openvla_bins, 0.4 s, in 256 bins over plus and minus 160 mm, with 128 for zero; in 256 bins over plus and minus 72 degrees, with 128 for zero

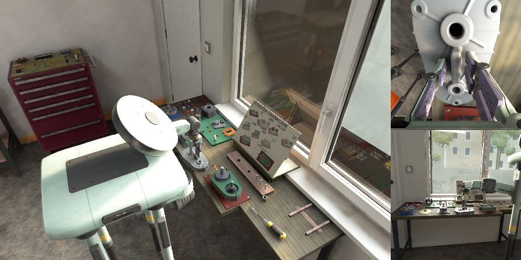R -3 159 1723, 4 80 60, 86 -34 39, 30. Base. Camera 1209, -4 -80 -60

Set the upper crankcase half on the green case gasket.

128 128 128 128 128 128 1 128 128 128
